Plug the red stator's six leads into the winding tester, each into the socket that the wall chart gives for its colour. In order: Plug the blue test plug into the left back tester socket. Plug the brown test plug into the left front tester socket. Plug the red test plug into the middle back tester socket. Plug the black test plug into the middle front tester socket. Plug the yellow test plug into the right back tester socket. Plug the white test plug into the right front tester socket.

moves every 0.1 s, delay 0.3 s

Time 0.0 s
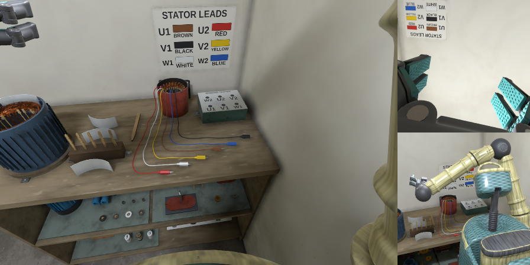C543 R421514335501506600402479502112e528461295

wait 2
R498499501500499499500
R496499504501497498500
R494499507502496497500
R491498509503494495500
R488497510504493493500
R486497512504491491500e503498498
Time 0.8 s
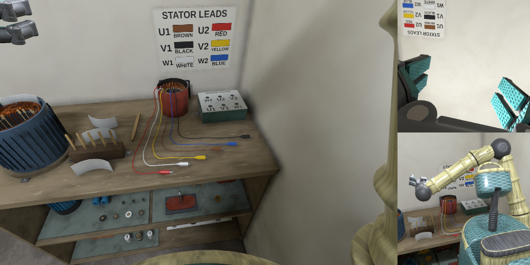C543 R419514336498505600402482498112e529462295

R484496514505489489500
R483496514507488487500
R482496515508487485500
R480497515510485483500
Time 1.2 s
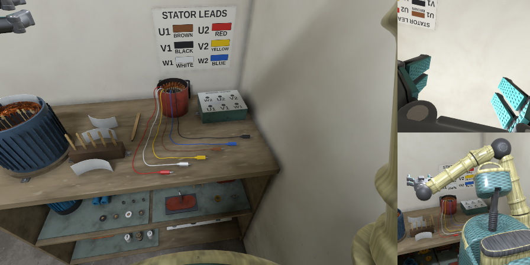C543 R413513342485500599401496485112e530461295

R479497514511484481500
R479499513513484478500
R479502512515483476500
R480506509516483474500
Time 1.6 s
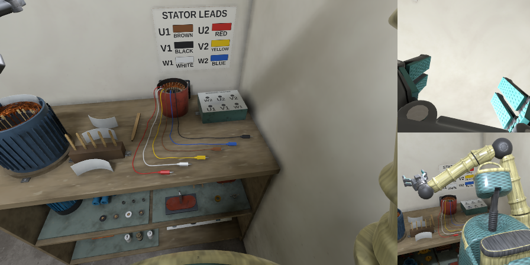C543 R404511348464493593409524467112e532461296

R483510508518483472500
R486514507520482470500
R489520506521482468500e511500503
R494526506523482466500e512500504
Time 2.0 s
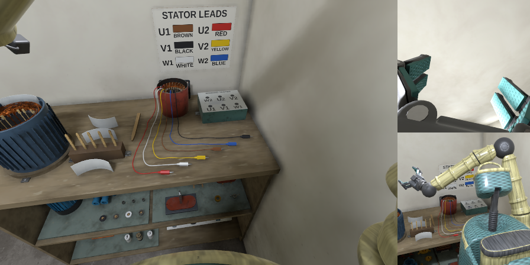C543 R396514352440491579435564459112e535461296

R500532506524482465500e512500503
R506537506525482463500e512499503
R514542508525482462500e512499503
R522546511525482462500e511499502
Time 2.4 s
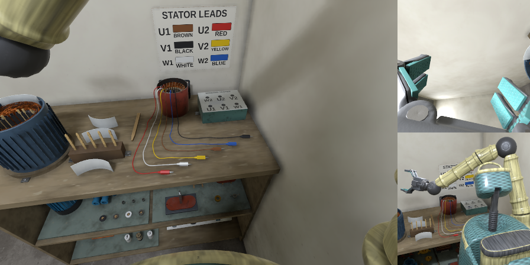C543 R393527356418506557493598481112e538460296

R530550513525482462500
R537551515524482462500
R545551517522481461500
R553550520521481460500
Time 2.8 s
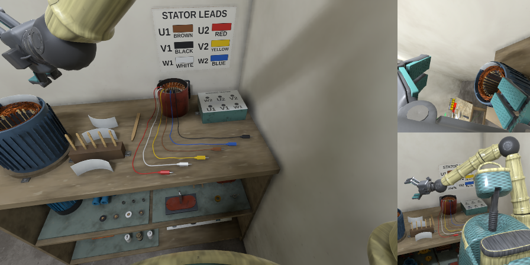C543 R402545360415531543542589518112e543460297

R560547523520482461500
R564543524518482462500
R567538524516483463500
R572533526514484463500
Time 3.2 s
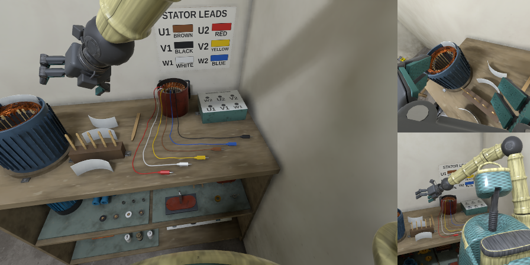C543 R424566368432563537570541558112e547460298

R572525525512485464500e506499498
R571519524510486465500e506500500
R570515524508487467500e504500499
R566510522506489469500e503500498
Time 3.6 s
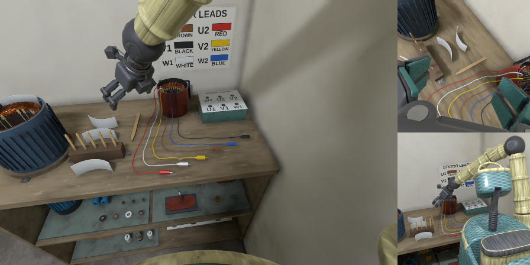C543 R459581381468585541557483580112e552460298

R561505519505490471500e502499498
R558501517504491473500e502499498
R552499515503493476500e501499499
R545497513502494479500e500499499
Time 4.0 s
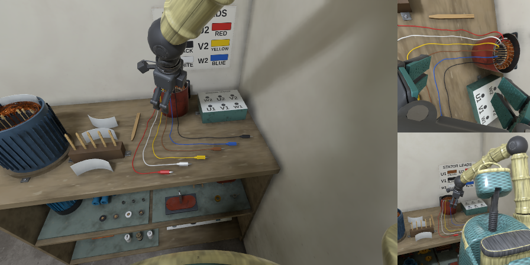C543 R485585389496589545531458585112e555460298

R538495510502495482500e499499499
R530495508502496485500e499499499
R524496506501497488500e499500499
R517497504500498492500e498500499
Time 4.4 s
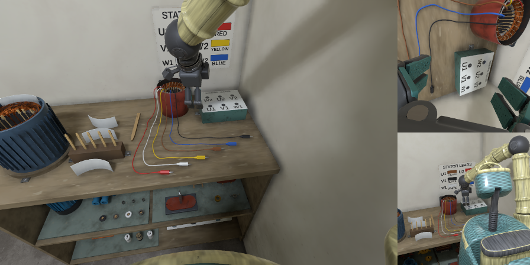C543 R506584395519585549507449586112e557460298

R510497502500499495500e498500499
Re498500500
R500500500
hold
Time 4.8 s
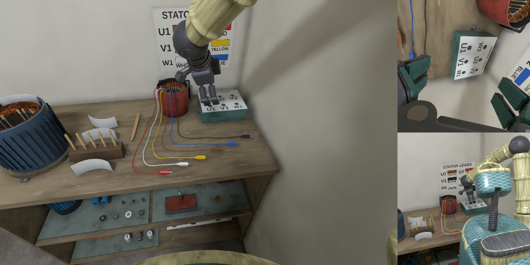C543 R514582397528582550497449586112e558460297

hold
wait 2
R501505494498501497460
R503511488496502493460
R504516485494503489460
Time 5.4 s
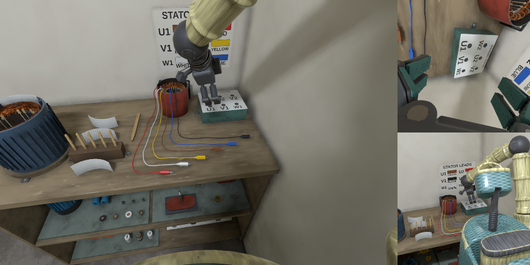C543 R514582397529582550497448586112e557460298

R504517485492504487460
R504519485491505485472e472511516
R505520485490505484500e470513518
R505520485490505484500e468515519
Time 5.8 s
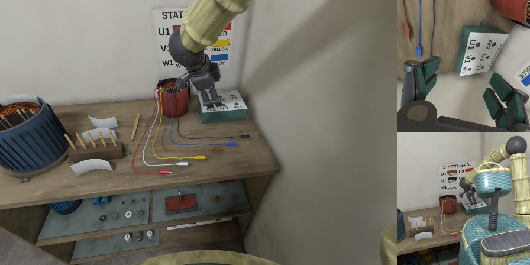C543 R516589391542580542494457590060e549461300

R505520486490505485500e466517519
R505522486490506485500e465520521
R506523488490506484500e466523523
R507524490490505484500
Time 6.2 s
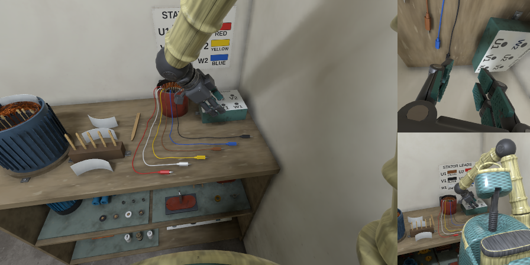C543 R518596386560574528492470595048e535467308

R507524491490505484500
R506524493491505485500
R506523496492504487500e485531529
R507520497493503489500e502529532
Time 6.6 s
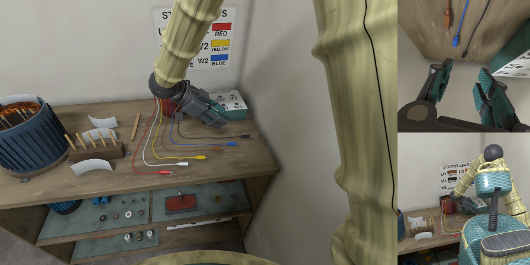C543 R521606381578561512495486599048e521478318

R507516499495502493500e503522524
R504509499498501496500e499512511
R500502499e498504503
R499499500500500500500
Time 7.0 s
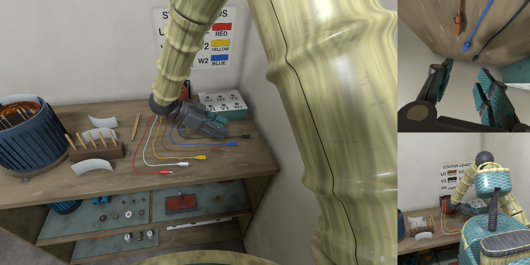C543 R523615379588547501500499600048e517490329

hold
R501501500500500500484
R506508499500500500500
R511515498
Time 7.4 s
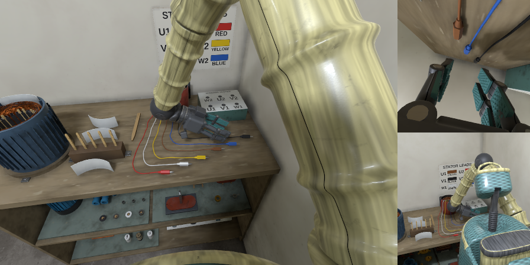C543 R524617379589545500500500600048e517491331

R514520498499500501500
R513520498
R510517498
R506512499
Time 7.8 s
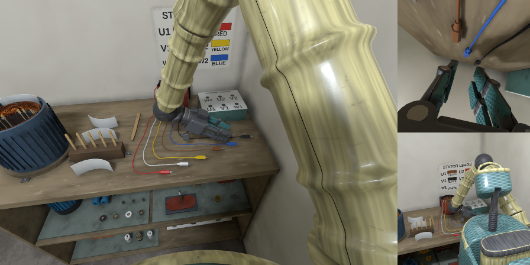C543 R527621379589545500500500600032e518494333

R503506499
hold
hold
hold
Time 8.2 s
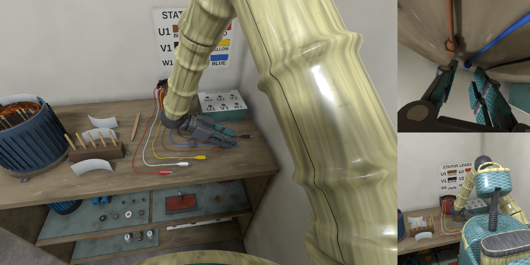C543 R531628378589546499500501600032e517497336

R500500500500500500468
hold
hold
hold
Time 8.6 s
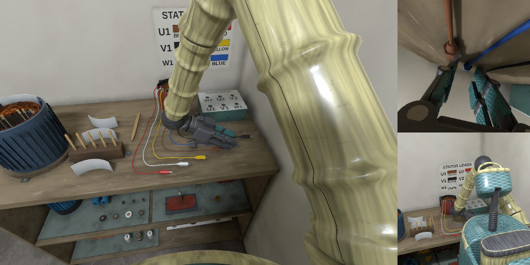C543 R531628378589546500500500600032e518496335

R499498501
R498490504501501501500e507494498
R497481507503503503500e512488494
R497478510506506505500e515484492
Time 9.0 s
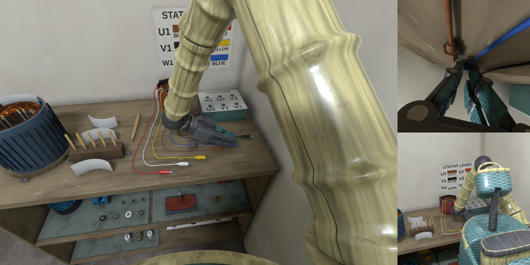C543 R531628378589546500500500600014e517496335

R496480513509509507500e517485493
R495482515511511509500
R496483516511511510500
R496483517511511510500
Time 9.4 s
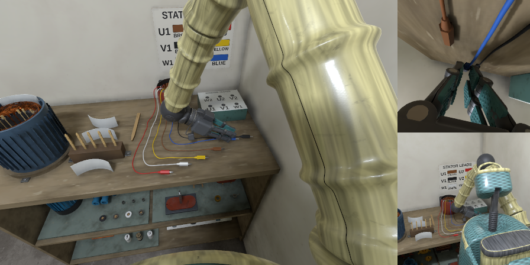C543 R530620382586551497507494600014e524491333

R495485517511511510500
R495487517511511510500
R495487517511511510500
R495487516511511510500
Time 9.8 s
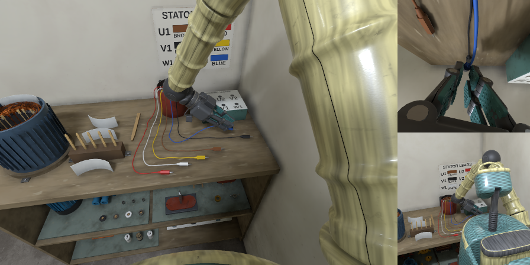C543 R528613389577564493525480595014e531485330

R495487517511511510500e518493496
R495489516511511509500e517494497
R495490517511511509500
R495490516511511510500
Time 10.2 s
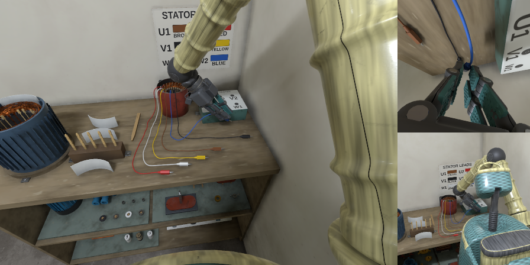C543 R526608396565576493544470585014e539482328

R495490516512511510500
R495490516512511510500
R495491516511511510500
R495493515511511510500
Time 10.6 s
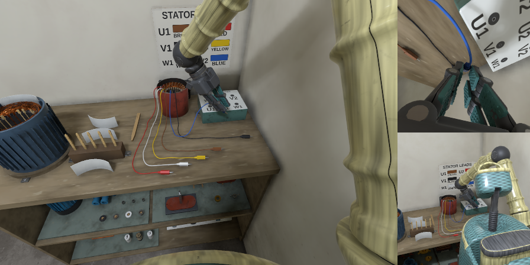C543 R524603403553585496562465570014e544479326

R495493515511511510500
R495492515511511510500
R494493515511511510500
R494494515512511510500e509495495
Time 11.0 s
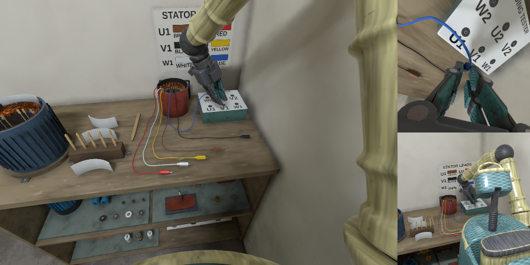C543 R521600410539592503578465553014e548477324

R494495515512511510500
R494495514511511510500
R494496514511511509500
R494496514511511509500
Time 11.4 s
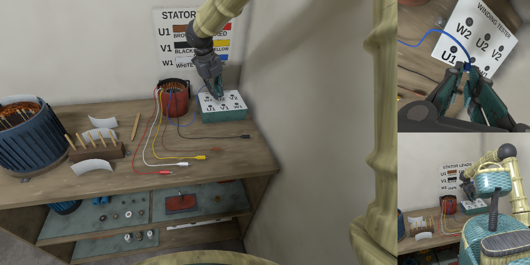C543 R519597417527595514590470533014e552475322

R493497514512510510500
R493498514512511510500
R493499514511511510500
R493499514510510509500
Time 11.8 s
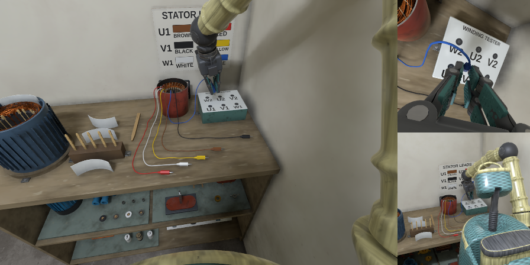C543 R516595423516595526597480513014e550473319

R494501513510509508500
R494504511508507507500
R494505509506505505500
R497504506
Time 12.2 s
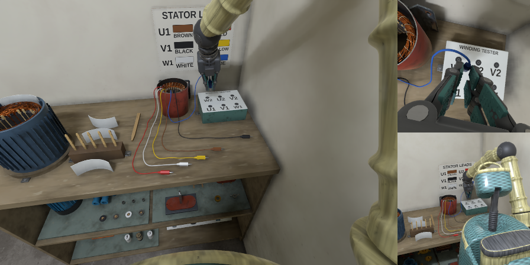C543 R514595429508592539600493495014e545472317

hold
hold
hold
hold
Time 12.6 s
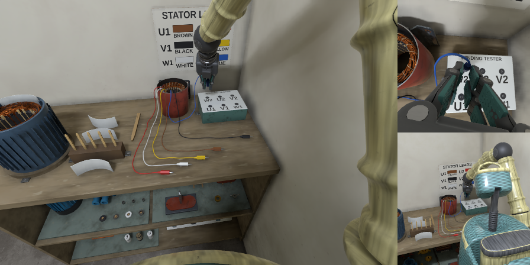C543 R512597433505589545599500489014e541473318

R499508499500501501500
R499517499501501502500
R499521499501500502500
R499519499
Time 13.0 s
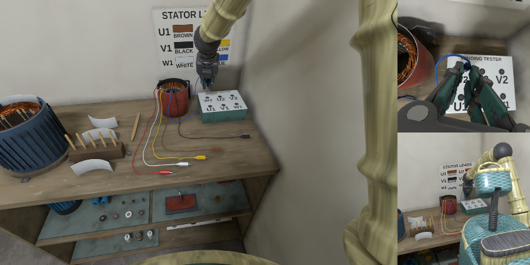C543 R512597433505589545599500489014e541473318

R500514499e499506507
R500510500e500504505
R500508500500500501500
R500508499
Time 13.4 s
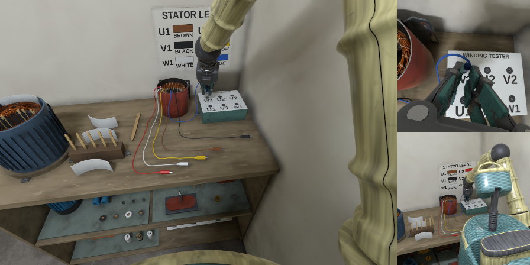C543 R512606432503589546599502488014e538476321

R500508499
R500508500
R500510500
R500511500
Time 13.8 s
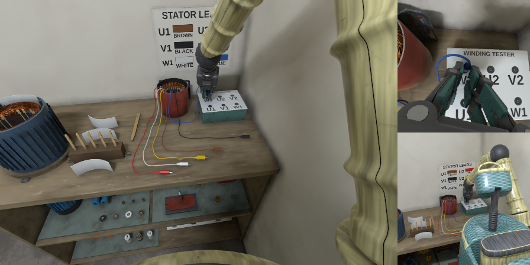C543 R512609432503589546599503488014e538477323

R500513500
R499513500
hold
hold
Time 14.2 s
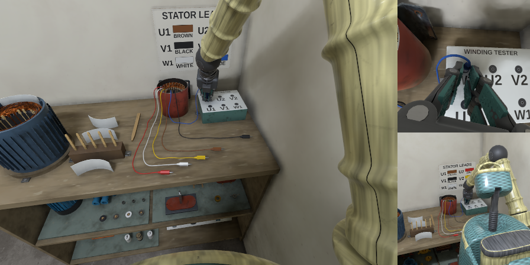C543 R512612433503588547599503488014e535478324

R500507500
R500502500
R500501500
hold
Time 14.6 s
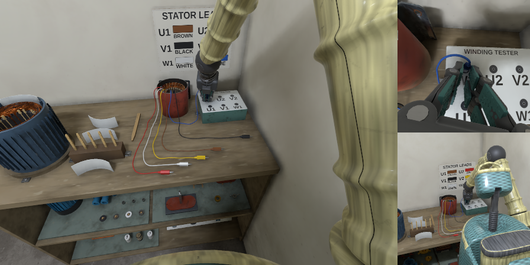C543 R512612433503587549599503488014e534478323

hold
R500500500500500500500
hold
hold
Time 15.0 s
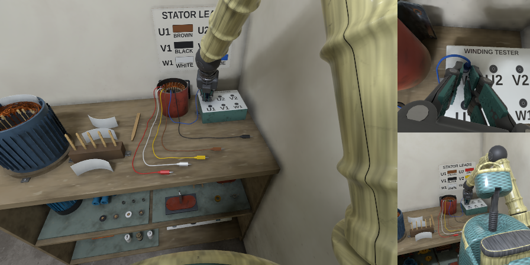C543 R512612433503588547599503488014e536478323

hold
R500500500500500500518
hold
hold
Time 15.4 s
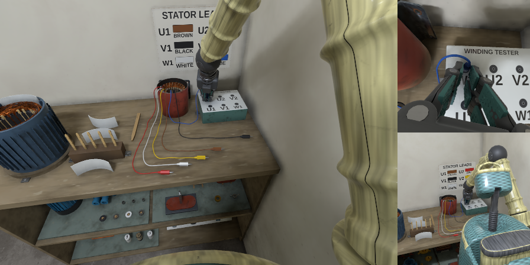C543 R512612432503588547599503488014e536478323

hold
R499496497
R498489490499500500500
R498484483497498498500
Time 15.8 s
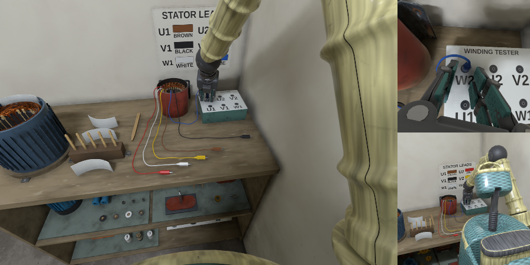C543 R512612432503588547599503488032e536478323

R499484478494494495500
R499488477491491492500
R500493479489489490500
R500495480488489490500
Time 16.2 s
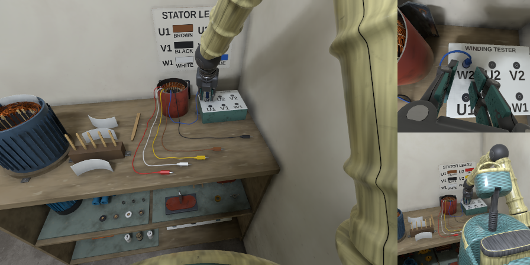C543 R511607427504590544600501491032e539474319

R500496481488489490500
R500496481488489490500
R499498480488488490500
R499499481488488490500e505504505
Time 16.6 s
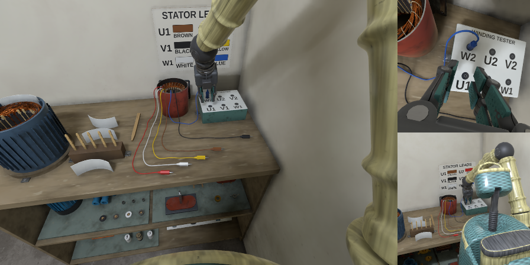C543 R511604417512595529598485510032e546473318

R499499482488489490500e501505506
R499499482488489489500e497505506
R498500481489489489500
R498501481489489490500
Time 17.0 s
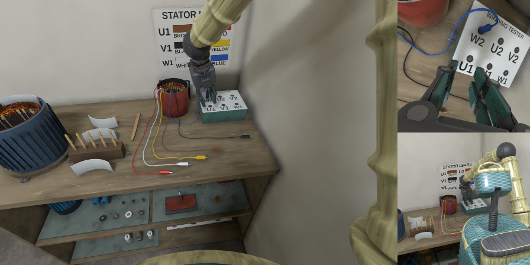C543 R511603409522596515592474530032e548474320

R499501482488489490500
R499502483488489490500
R498503483488489490500
R498503483488489490500
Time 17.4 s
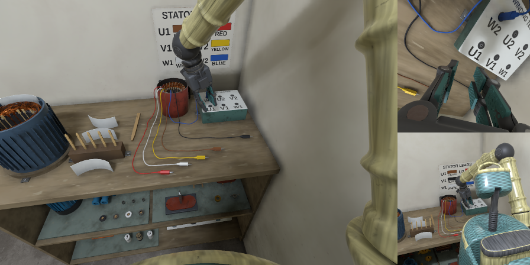C543 R511603402534594506582468547032e544475322

R498503483489489490500
R498503483489489490500
R498504483489489490500e485508506
R498505484488489490500e485509506
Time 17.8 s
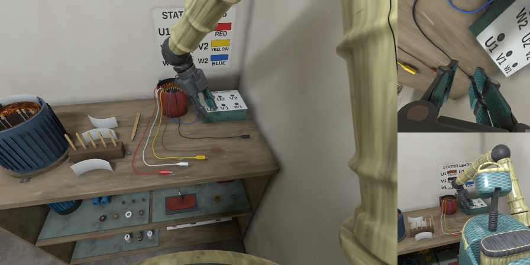C543 R510604393549587495565467568032e538478323

R499506484488489490500e483509506
R498506483489489489500e482509505
R498506483489489489500e481509504
R499508484488489490500
